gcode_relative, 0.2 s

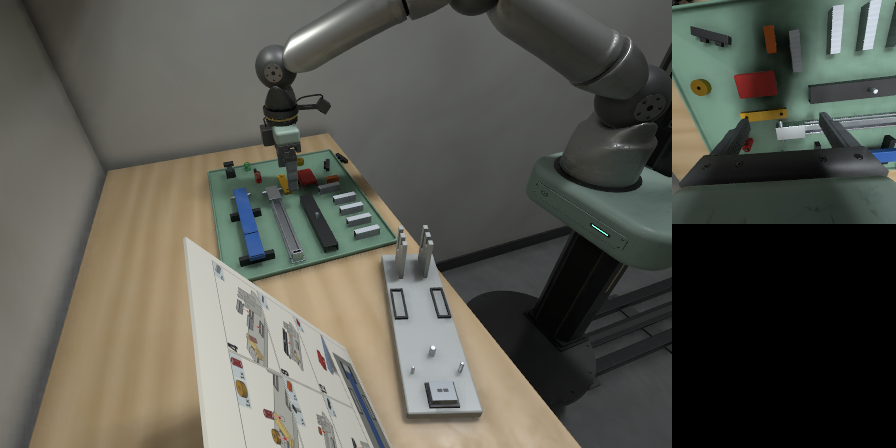R 662 -254 59, 2 0 -100, 4 100 0, 100. Camera 801 447 469, -26 -74 -62, -94 35 -2

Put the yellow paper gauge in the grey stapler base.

G91 G1 X2.4 Y-25.1 Z-9.6 A0.1 B0.8 C0.8 S99.9
